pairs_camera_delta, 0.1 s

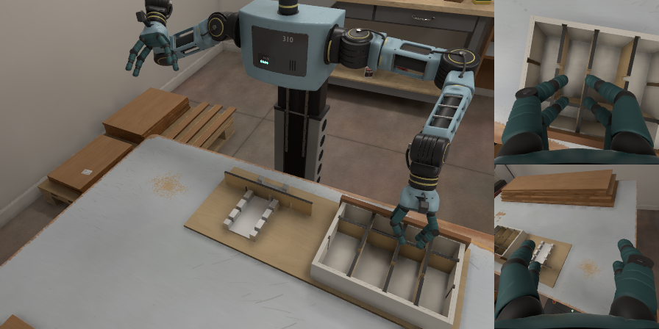R -276 -286 1055, 0 97 -25, -96 6 26, 112, tips 19 -66 131, 19 66 131, -19 66 131, -19 -66 131. L 395 177 876, -5 95 30, -94 -15 32, 23, tips 19 19 131, 19 -20 131, -19 -20 131, -19 18 131. Base. Camera 871, -5 -75 -66

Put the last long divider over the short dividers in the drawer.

R: position x=+0 y=+0 z=+0 rotation rx=-0.1 ry=+0.0 rz=+0.0 | L: position x=-50 y=-27 z=+24 rotation rx=-4.2 ry=-8.8 rz=-5.6 grip=+1 thumb thumb_x=+0 thumb_y=+0 thumb_z=-1 index index_x=+0 index_y=+0 index_z=+0 middle middle_x=+0 middle_y=+0 middle_z=+0 ring ring_x=+0 ring_y=+0 ring_z=+0 | base forward=+0 left=+0 turn_left=+0.0
